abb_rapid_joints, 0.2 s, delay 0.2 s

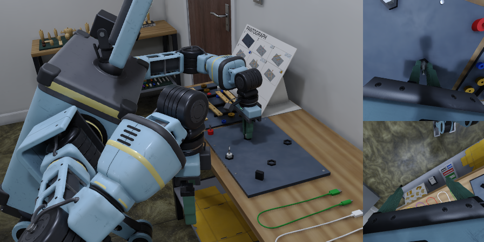R joints 146 81 -82 125 -67 114 -130, 349 -384 230, 0 -1 -100, 0 100 -1, 110. L joints 113 40 -84 97 84 -92 77, 538 199 25, 0 0 -100, -33 94 0, 16. Torso joints 341. Base. Camera 386 -996 744, -6 88 -48, 100 3 -8
T_ROB_R: MoveAbsJ [146.2,80.8,-81.7,125.2,-66.9,113.8,-130.4], vmax, fine, tool0;
T_ROB_R: g_MoveTo 110.0;
T_ROB_L: MoveAbsJ [113.3,39.6,-84.1,97.5,83.8,-91.6,76.8], vmax, fine, tool0;
T_ROB_L: g_MoveTo 15.8;
Set_torso [340.7];
Set_base [0.0,0.0,0.0];

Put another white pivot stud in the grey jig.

T_ROB_L: MoveAbsJ [113.3,39.6,-84.1,97.5,83.9,-91.6,76.3], vmax, fine, tool0;
T_ROB_L: g_MoveTo 31.2;
Set_base [0.0,0.1,0.0];
